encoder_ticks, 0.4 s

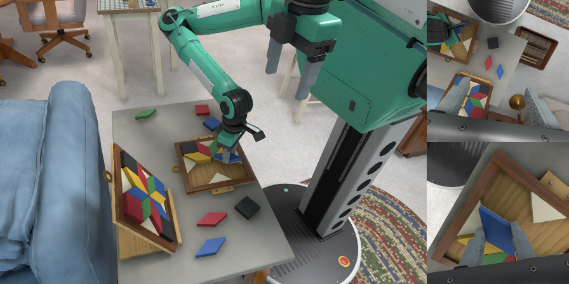R joints 69 39 -108 131 -124 79 -26, 353 -130 51, 1 0 -100, 83 56 0, 37. L joints 117 33 -81 123 -59 95 -86, 391 79 464, 0 -1 -100, 0 100 -1, 79. Torso joints 657. Camera 712 411 724, -35 -63 -69, -90 44 5
2834,2494,821,3539,632,2948,1749,37,3379,2418,1121,3450,1374,3133,1071,79,657

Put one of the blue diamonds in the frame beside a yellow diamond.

2827,2492,817,3531,624,2943,1747,32,3379,2418,1121,3450,1374,3133,1071,79,657
